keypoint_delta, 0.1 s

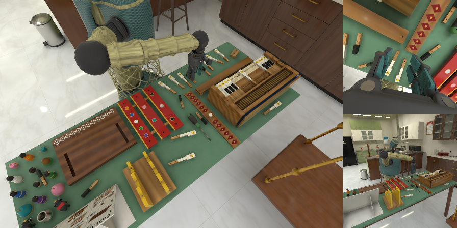R 129 749 693, 1 100 0, -70 1 -71, 48. Base. Camera 890, -1 87 49, 100 1 0

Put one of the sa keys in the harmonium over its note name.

R447509501497501503500500500 B500500500
